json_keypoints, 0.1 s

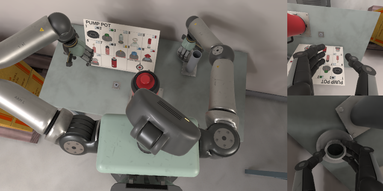R 675 -229 35, -2 0 -100, -79 62 1, 51, tips 0 -34 144, 23 26 146, 0 35 146, -23 24 146. L 448 326 334, 2 -1 -100, 14 99 -1, 54, tips 0 37 145, 23 -35 147, 0 -35 147, -23 -35 147. Base. Camera 0 15 1225, 30 1 -95, 5 -100 0
{"right": {"points": [677.1, -229.2, 154.8, 703.4, -251.1, 34.3, 647.2, -207.2, 35.2], "thumb": [0.0, -33.9, 144.3], "index": [23.0, 26.0, 145.9], "middle": [0.0, 35.1, 146.2], "ring": [-23.0, 24.4, 145.6]}, "left": {"points": [446.2, 326.6, 453.7, 453.4, 362.1, 333.5, 443.3, 288.9, 334.0], "thumb": [0.0, 36.5, 144.8], "index": [23.0, -34.8, 146.7], "middle": [0.0, -35.1, 147.0], "ring": [-23.0, -35.1, 146.9]}, "base": [0.0, 0.0, 0.000]}

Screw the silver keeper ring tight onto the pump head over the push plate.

{"right": {"points": [676.0, -229.3, 178.2, 696.2, -246.5, 57.8, 651.8, -211.7, 58.6], "thumb": [0.0, 1.4, 130.9], "index": [23.0, 9.8, 141.2], "middle": [0.0, 12.2, 141.2], "ring": [-23.0, 9.8, 141.2]}, "left": {"points": [445.9, 326.7, 453.8, 453.1, 362.2, 333.6, 443.1, 289.1, 334.1], "thumb": [0.0, 37.3, 144.8], "index": [23.0, -35.0, 146.4], "middle": [0.0, -35.4, 147.0], "ring": [-23.0, -35.8, 146.6]}, "base": [-0.1, 0.0, 0.000]}
